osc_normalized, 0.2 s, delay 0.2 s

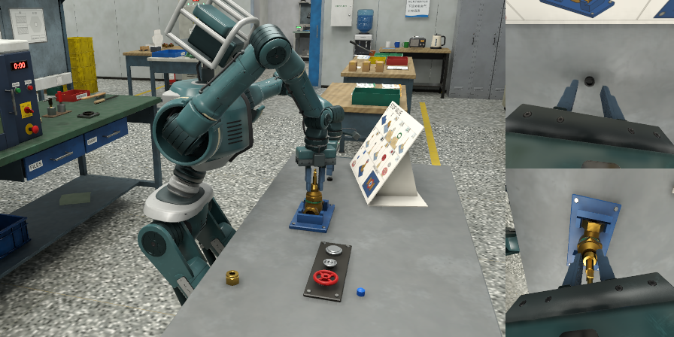R 357 1 924, 0 0 -100, 91 40 0, 26. L 361 347 861, -1 0 -100, 0 -100 0, 42. Base. Camera 557 -1316 1434, -27 91 -32, 96 28 -1

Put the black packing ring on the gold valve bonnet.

[0.000, 0.000, 0.000, 0.000, 0.000, 0.005, 0.31, 0.000, 0.000, 0.000, 0.000, 0.000, 0.000, 0.24, 0.000, 0.000, 0.000]
